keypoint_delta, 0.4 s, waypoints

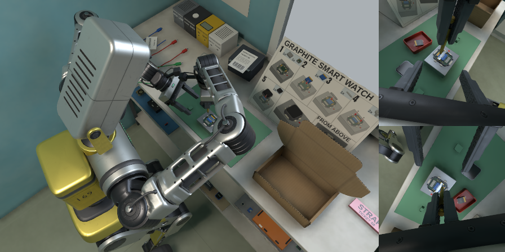R 22 888 610, 0 100 -1, 3 1 100, 8. L -37 913 627, 73 61 -29, -37 0 -93, 70. Base. Camera 1017, -4 86 50, 100 5 0

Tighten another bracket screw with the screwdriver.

R502500496516500517484500486 L500500500 B500500500
